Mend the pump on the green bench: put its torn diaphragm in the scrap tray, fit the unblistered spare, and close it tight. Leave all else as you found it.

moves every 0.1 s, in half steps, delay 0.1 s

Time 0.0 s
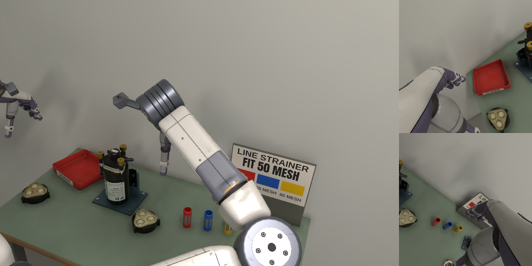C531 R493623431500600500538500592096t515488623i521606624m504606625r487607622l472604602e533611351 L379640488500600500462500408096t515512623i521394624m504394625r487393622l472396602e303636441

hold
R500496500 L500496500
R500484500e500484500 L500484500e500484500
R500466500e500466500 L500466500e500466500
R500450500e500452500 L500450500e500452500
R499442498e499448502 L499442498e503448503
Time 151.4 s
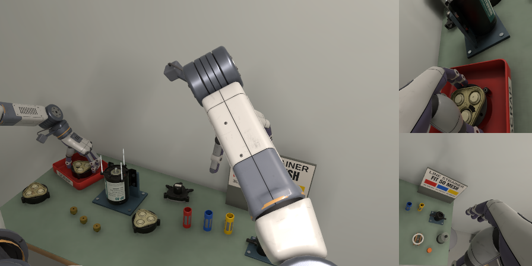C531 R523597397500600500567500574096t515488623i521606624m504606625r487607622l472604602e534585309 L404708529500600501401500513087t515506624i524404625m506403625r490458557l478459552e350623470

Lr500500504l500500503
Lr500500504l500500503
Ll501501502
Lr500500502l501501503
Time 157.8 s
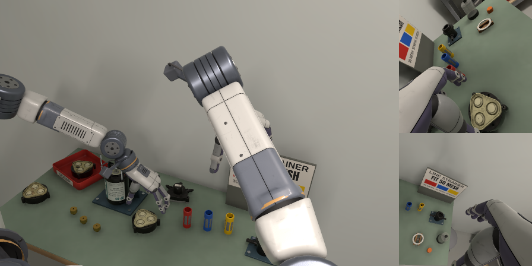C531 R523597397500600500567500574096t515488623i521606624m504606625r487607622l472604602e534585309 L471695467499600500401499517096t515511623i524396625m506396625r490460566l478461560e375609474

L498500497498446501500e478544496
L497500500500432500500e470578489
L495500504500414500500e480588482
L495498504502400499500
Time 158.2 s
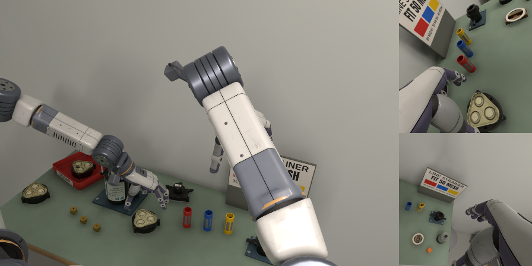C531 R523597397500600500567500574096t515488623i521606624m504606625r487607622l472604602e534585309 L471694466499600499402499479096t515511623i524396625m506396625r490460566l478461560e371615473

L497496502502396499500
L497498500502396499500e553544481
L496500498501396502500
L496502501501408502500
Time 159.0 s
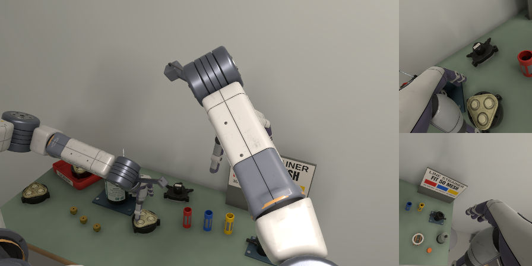C531 R523597397500600500567500574096t515488623i521606624m504606625r487607622l472604602e534585309 L469694466501600500484500401096t515511623i524396625m506396625r490460566l478461560e386633466

hold
hold
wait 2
L502500499
L503500500
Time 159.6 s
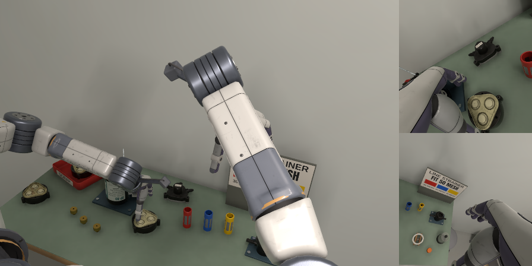C531 R523597397500600500567500574096t515488623i521606624m504606625r487607622l472604602e534585309 L469694466500600500486500401096t515511623i524396625m506396625r490460566l478461560e386633466

hold
hold
hold
L502518499
L502536499
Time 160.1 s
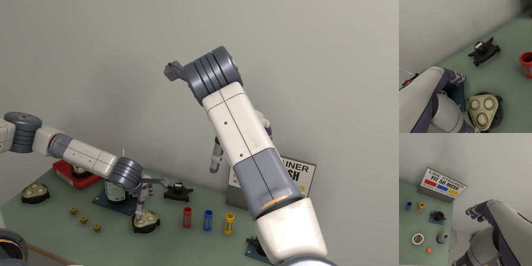C531 R523597397500600500567500574096t515488623i521606624m504606625r487607622l472604602e534585309 L469694466500600500486500401096t515511623i524396625m506396625r490460566l478461560e387633466

L502552499
L501556502
L501554502
L500546500
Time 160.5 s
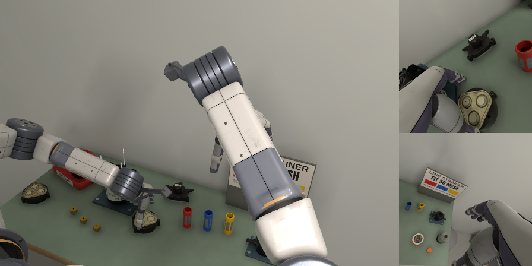C531 R523597397500600500567500574096t515488623i521606624m504606625r487607622l472604602e534585309 L470704466500600500486500401096t515511623i524396625m506396625r490460566l478461560e387637463

L499528498
hold
hold
Lt500491501i500506501m500505500
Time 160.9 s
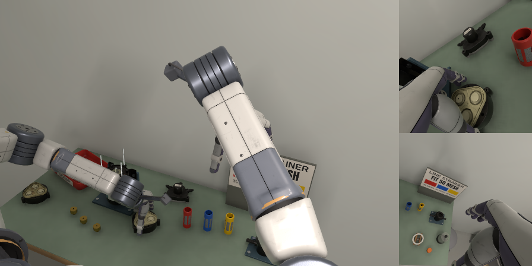C531 R523597397500600500567500574096t515488623i521606624m504606625r487607622l472604602e534585309 L470709466500600500486500401096t515511623i524396625m506396625r490460566l478461560e387640462

hold
Li500505500m500505500
Lt500495500i500503500m500505500
Lt500495500i500503500m500505500
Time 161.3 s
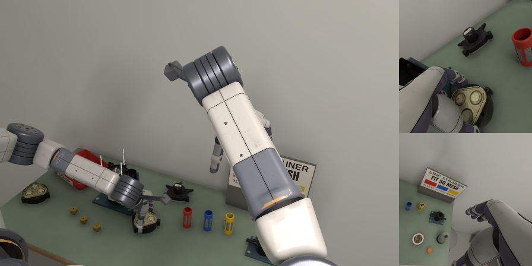C531 R523597397500600500567500574096t515488623i521606624m504606625r487607622l472604602e534585309 L470709466500600500486500401086t515502624i524402626m506401625r490460566l478461560e387640462

Lt500495500i500504500m500505500
Lt500494500m500505500
Lt500499500i500498500m500505500
Lt500495500i500501500m500502500
Lt500486501i499506501m500505500r500500498l501499498
Lt501477500i499510501m500509500r500500497
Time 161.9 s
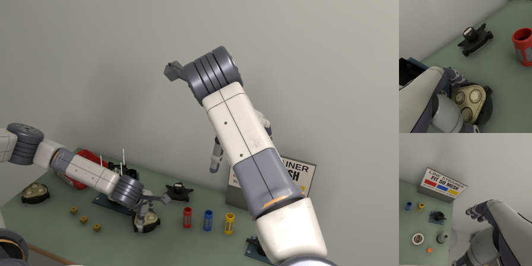C531 R523597397500600500567500574096t515488623i521606624m504606625r487607622l472604602e534585309 L470709466500600500486500401077t515498624i524405626m506407625r490460566l478461560e387640462

Lt501477499i499510501m500511499r500500497l501500497
Li499511501m500512499r500500497l501500497
Lr500500497
Lr500500497l500500498
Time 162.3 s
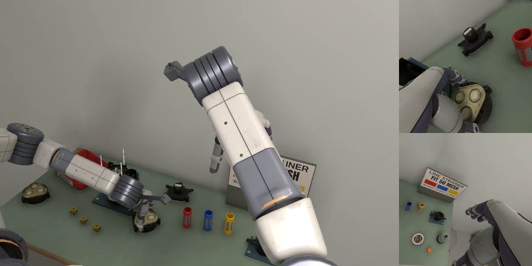C531 R523597397500600500567500574096t515488623i521606624m504606625r487607622l472604602e534585309 L470709466500600500486500401074t515495625i524406626m506406625r490460563l479461556e387640462

Lr500500497l500500498
hold
Lt500479499r500499497l500499498
L500490500
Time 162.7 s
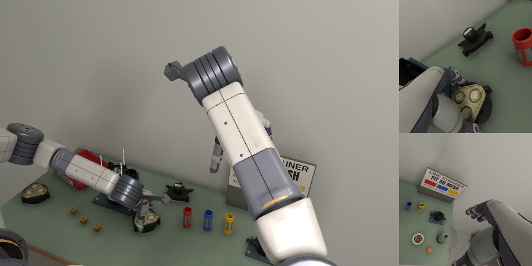C531 R523597397500600500567500574096t515488623i521606624m504606625r487607622l472604602e534585309 L470709466500600500486500401074t515495625i524406626m506406625r490460559l479460553e387640462

L500474500e501484509
L499448498500510500500r500499499l500499499e491470519
L496426495500526500500e475456528
L491410491498552501500e450442536
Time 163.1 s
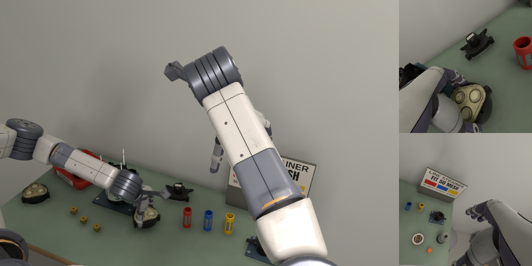C531 R523597397500600500567500574096t515488623i521606624m504606625r487607622l472604602e534585309 L470704466500600500484500401074t515495625i524406626m506406625r490459557l478459552e387637464

L486406488498580501500r499499499l500499499e423430540
L481406484500600500500e406424538
L480408482500606500500e408422529
L479410485499606498500e415424519
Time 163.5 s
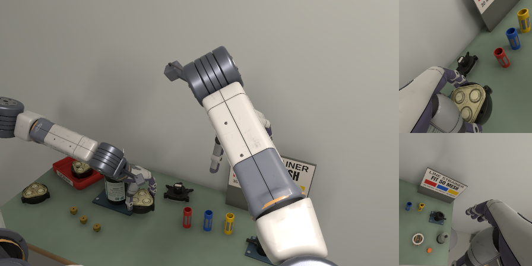C531 R523597397500600500567500574096t515488623i521606624m504606625r487607622l472604602e534584309 L467684463499600500433500426074t515495625i524406626m506406625r490458556l478458551e374625471

L482410488497604500500e426418514
L478416494497600500500e445402510
L478424501499590498500e462408505
L478432511499580498500e471438501
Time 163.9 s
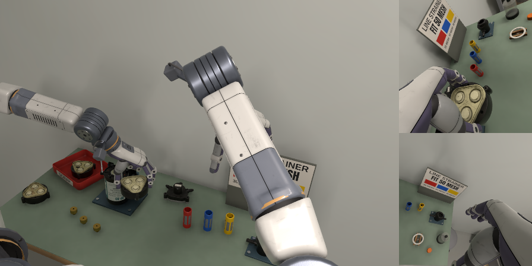C531 R523597397500600500567500574096t515488623i521606624m504606625r487607622l472604602e534584309 L462668461498600500401499486074t515495625i524406626m506406625r489458556l478458551e360608474

L478440521499574498500e480472500
L475448528497574500500
L471452535497576500500
L468464548498582501500
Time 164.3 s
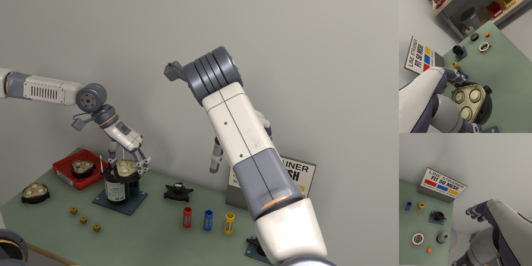C531 R523597397500600500567500574096t515488623i521606624m504606625r487607622l472604602e534585309 L457656465499600500407499536074t515495625i524406626m506406625r489458556l478458551e355600474

L465476565500592500500
L463488578500602500500e568508505
L462494584498608501500e594502504
L464502583498604501500e599500498
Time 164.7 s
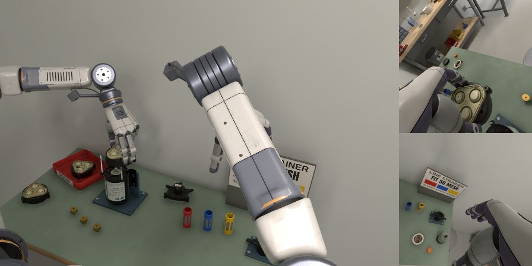C531 R523597397500600500567500574096t515488623i521606624m504606625r487607622l472604602e534585309 L450652478500600501446500584074t515495625i524406626m506406625r489458556l478458551e362602475

L466512576498596501500e600500492
L473524559501570502500
L485534533502536503500
L494532512
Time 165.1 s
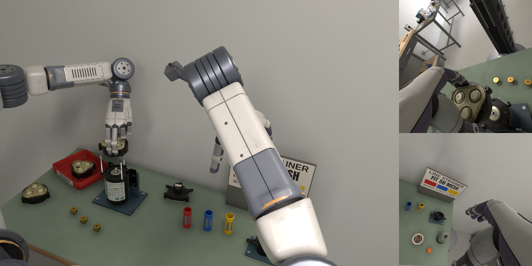C531 R523597397500600500567500574096t515488623i521606624m504606625r487607622l472604602e534585309 L445655491501600499499501600074t515495625i524406626m506407625r489458556l478458551e379603474

L497520502
hold
hold
hold
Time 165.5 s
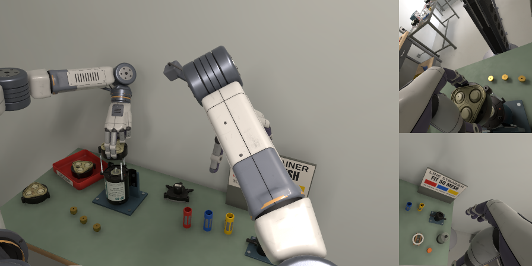C531 R523597397500600500567500574096t515488623i521606624m504606625r487607622l472604602e534585309 L444658492500600500501500600074t515495625i524406626m506406625r489458556l478458551e382604473

L500502500
L500506500
L500510500
L500510500
